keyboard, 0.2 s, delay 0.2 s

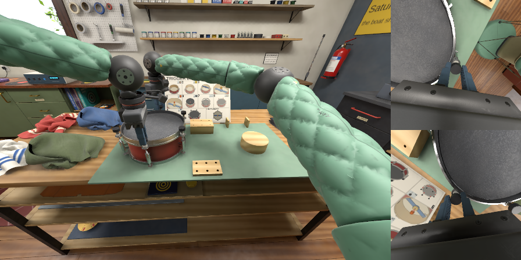R -188 270 664, 0 100 0, -56 0 -83, 24. L -179 270 368, 0 100 0, 20 0 -98, 25. Base. Head 1 32. Camera 423, 0 54 84, 100 0 0

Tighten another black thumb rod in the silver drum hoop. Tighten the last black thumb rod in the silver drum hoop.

R> e11 x24 L> e10 x24
